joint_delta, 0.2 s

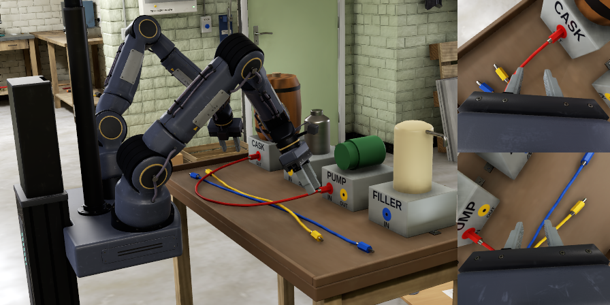R joints -4 43 16 99 106 -58 113, 541 -175 101, 33 -35 -88, -74 -67 -1, 39. L joints 7 31 2 105 105 -40 99, 525 343 102, 34 37 -87, 76 -65 2, 38. Torso joints 502. Base. Camera -349 -1688 681, 38 89 -26, 91 -40 -5

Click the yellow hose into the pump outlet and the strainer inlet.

R508494484500528474551500 L462512493506520442596500 B500500500
